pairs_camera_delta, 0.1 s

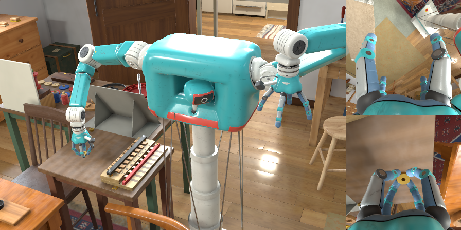R -422 182 1878, 6 86 51, -99 10 -5, 21, tips 0 -17 123, 17 0 122, 0 17 123, -17 0 122. L 332 -9 1179, 6 87 50, -89 -17 41, 126, tips 0 73 123, 73 0 123, 0 -73 123, -73 0 123. Base. Camera 1162, -6 -86 -50

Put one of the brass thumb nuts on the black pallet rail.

R: position x=+41 y=+12 z=-35 rotation rx=-1.4 ry=-16.9 rz=-10.6 grip=-15 thumb thumb_x=+0 thumb_y=+11 thumb_z=-5 index index_x=-15 index_y=+0 index_z=-7 middle middle_x=+0 middle_y=-17 middle_z=-8 ring ring_x=+16 ring_y=+0 ring_z=-8 | L: position x=+0 y=+0 z=+0 | base forward=+0 left=+0 turn_left=+0.0
